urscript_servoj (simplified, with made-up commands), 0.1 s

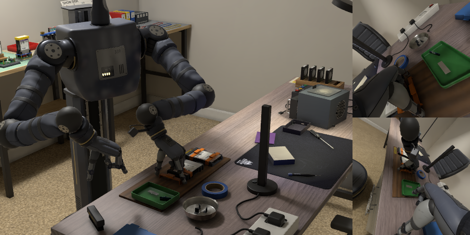R joints 39 43 -21 92 -96 92 129, 528 -267 114, 0 0 -100, 23 97 0, 67, tips 15 -10 124, 15 100 126, 6 44 74, -10 40 66, -22 39 59. L joints 59 8 -80 92 22 -99 94, 527 -33 26, 0 0 -100, -95 -32 0, 67, tips 15 10 124, 15 -102 125, 6 -43 74, -10 -40 66, -22 -39 60. Torso joints 622. Base. Camera 1704 -905 798, -74 57 -36, 61 79 -1
right: servoj([0.6811, 0.7581, -0.3738, 1.5975, -1.6840, 1.6040, 2.2448])
right: rq_move(78)
right: set_thumb([0.015, -0.010, 0.124])
right: set_index([0.015, 0.100, 0.126])
right: set_middle([0.006, 0.044, 0.074])
right: set_ring([-0.010, 0.040, 0.066])
right: set_little([-0.022, 0.039, 0.059])
left: servoj([1.0211, 0.1370, -1.4024, 1.6086, 0.3810, -1.7335, 1.6377])
left: rq_move(76)
left: set_thumb([0.015, 0.010, 0.124])
left: set_index([0.015, -0.102, 0.125])
left: set_middle([0.006, -0.043, 0.074])
left: set_ring([-0.010, -0.040, 0.066])
left: set_little([-0.022, -0.039, 0.060])
set_torso([0.622])
set_base([0.000, 0.000, 0.0000])

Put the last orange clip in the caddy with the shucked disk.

right: rq_move(77)
right: set_index([0.015, 0.104, 0.124])
right: set_little([-0.021, 0.040, 0.059])
left: rq_move(122)
left: set_thumb([0.015, -0.003, 0.125])
left: set_index([0.015, -0.090, 0.126])
left: set_little([-0.021, -0.039, 0.059])
set_base([0.000, 0.000, 0.0002])
